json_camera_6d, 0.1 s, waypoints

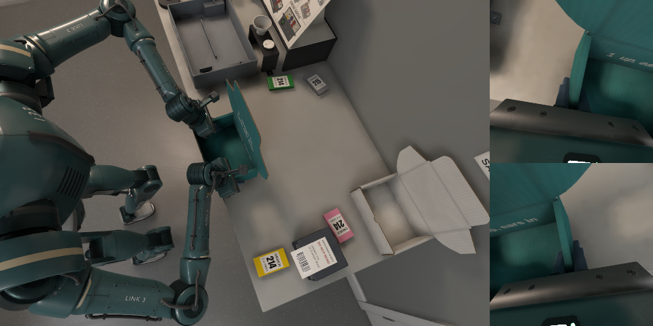R -19 55 882, 44 12 89, 36 88 -31, 9. L -97 -129 946, 41 12 90, 37 88 -29, 9. Base. Camera 1682, 7 -35 -94
{"right": {"position": [-0.019, 0.055, 0.882], "rotation": [0.819, -0.458, -0.346, 0.364, 0.880, -0.305], "gripper": 0.009}, "left": {"position": [-0.097, -0.129, 0.946], "rotation": [0.833, -0.450, -0.321, 0.368, 0.885, -0.285], "gripper": 0.009}, "base": [0.000, 0.000, 0.000]}

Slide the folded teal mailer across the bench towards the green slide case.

{"right": {"position": [-0.019, 0.054, 0.882], "rotation": [0.822, -0.455, -0.342, 0.359, 0.881, -0.309], "gripper": 0.006}, "left": {"position": [-0.096, -0.128, 0.944], "rotation": [0.829, -0.450, -0.331, 0.371, 0.887, -0.276], "gripper": 0.007}, "base": [0.000, 0.001, 0.000]}
